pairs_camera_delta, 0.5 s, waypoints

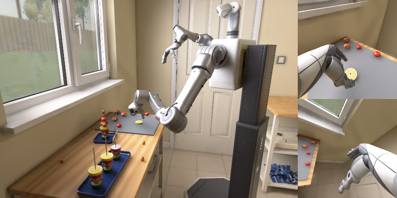R 165 -297 1541, 1 97 26, -73 -17 67, 104, tips 9 -10 133, 25 112 135, 7 113 135, -11 113 131. L -75 119 1374, 25 79 57, 82 14 -56, 48, tips 11 -7 134, 16 -94 136, 7 -47 80, -11 -43 71. Base. Camera 536, -1 -97 -26

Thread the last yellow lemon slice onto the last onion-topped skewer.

R: position x=+0 y=+0 z=-1 rotation rx=+0.0 ry=+0.0 rz=+0.1 | L: position x=+1 y=+8 z=+5 rotation rx=+0.2 ry=+0.3 rz=+0.0 grip=-3 thumb thumb_x=+0 thumb_y=-3 thumb_z=+0 index index_x=+0 index_y=+3 index_z=+0 middle middle_x=+0 middle_y=+0 middle_z=+0 ring ring_x=+0 ring_y=+0 ring_z=+0 | base forward=+0 left=+0 turn_left=+0.0
